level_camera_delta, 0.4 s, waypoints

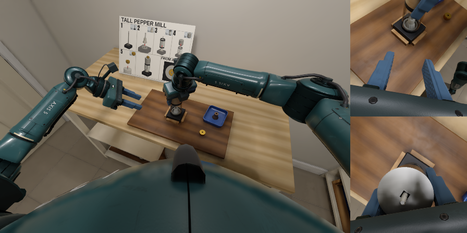R 3 442 430, -14 94 30, 91 0 41, 52. L -145 419 398, 75 65 15, 20 0 -98, 44. Base. Head 4 52. Camera 559, 0 79 61, 100 0 0

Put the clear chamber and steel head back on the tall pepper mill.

R500502499500500500514 L500500500 B500500500
